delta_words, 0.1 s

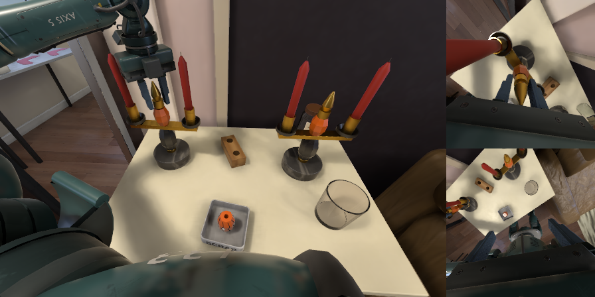R 170 -36 193, 0 100 0, 90 0 -43, 110. L -167 245 420, 1 100 0, 80 -1 60, 33. Base. Head 26 45. Camera 456, 0 70 71, 100 0 0

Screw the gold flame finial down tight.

R right 0 L right 0 cw 15 close 14 B500500500
